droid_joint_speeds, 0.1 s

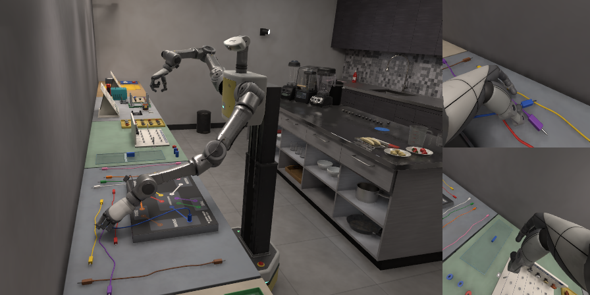R joints 57 115 -49 123 -80 51 -151, 463 -369 406, -1 7 -100, 100 9 0, 14, tips 16 29 122, 18 72 124, 7 47 80, -11 43 72. L joints 37 34 -17 44 33 -29 63, 821 525 23, 46 -40 -80, -65 -76 0, 15, tips 16 -29 122, 18 -72 124, 7 -47 80, -11 -43 72. Torso joints 851. Base. Camera 771 1770 759, -31 -90 -32, -95 32 4

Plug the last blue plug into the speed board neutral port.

[0.00, 0.00, 0.00, 0.00, 0.00, 0.00, 0.00, 0.86, 0.000, 0.000, 0.000, 0.000, 0.000, 0.000, 0.000, 0.000, 0.000, 0.000, 0.000, 0.000, -0.13, -0.25, 0.31, 0.17, -1.16, -0.26, 0.95, 0.86, 0.000, 0.000, 0.000, 0.000, 0.000, 0.000, 0.000, 0.000, 0.000, 0.000, 0.000, 0.000, 0.000, 0.000, 0.000, 0.00]
